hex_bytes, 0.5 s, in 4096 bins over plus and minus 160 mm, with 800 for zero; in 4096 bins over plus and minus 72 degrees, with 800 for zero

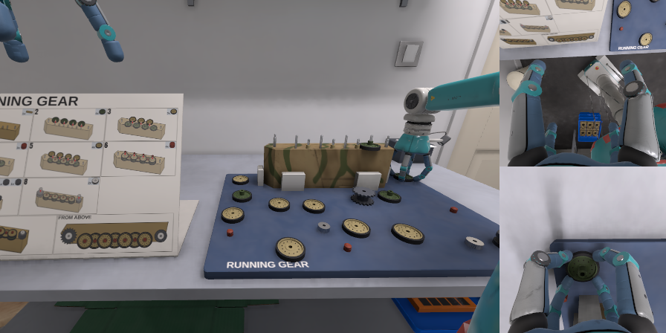R 467 247 574, 1 100 0, -70 1 -71, 44, tips 0 -29 123, 28 0 123, 0 29 122, -29 0 123. L -193 -36 190, 0 100 0, 73 0 68, 126, tips 0 73 123, 73 0 123, 0 -73 123, -73 0 123. Base. Head -43 21. Camera 1076, 0 36 93, 100 0 0

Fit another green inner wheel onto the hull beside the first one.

7FE80178A800800800C54800800800800800800800800800800800800800800800800800800000800800800800800800800800800800800800800800800800800
